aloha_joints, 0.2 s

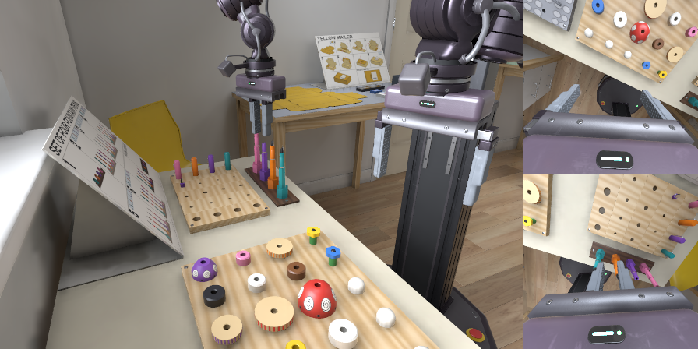R joints 45 64 -78 113 -68 -29 129, 336 -259 897, 1 0 -100, 4 -100 0, 22. L joints -4 -6 -4 106 -26 -104 29, 419 143 928, 0 0 -100, 0 -100 0, 110. Torso joints 875. Camera 856 304 1133, -61 -67 -42, -73 69 -3
[-0.063, -0.104, -0.069, 1.848, -0.461, -1.816, 0.512, 1.00, 0.783, 1.119, -1.366, 1.981, -1.191, -0.501, 2.255, 0.20, 0.875]

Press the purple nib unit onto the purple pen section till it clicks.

[-0.063, -0.104, -0.069, 1.848, -0.461, -1.816, 0.512, 1.00, 0.787, 1.147, -1.350, 1.833, -1.131, -0.418, 2.084, 0.20, 0.875]
